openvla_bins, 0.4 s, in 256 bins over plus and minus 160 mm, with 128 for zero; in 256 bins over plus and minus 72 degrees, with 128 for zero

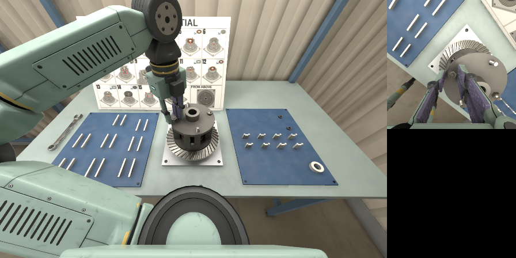R -65 -43 418, 0 65 76, 72 -53 45, 27. Base. Head 0 50. Camera 459, 0 -64 -77

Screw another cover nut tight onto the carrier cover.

128 128 128 128 86 77 57 128 128 128 128 128
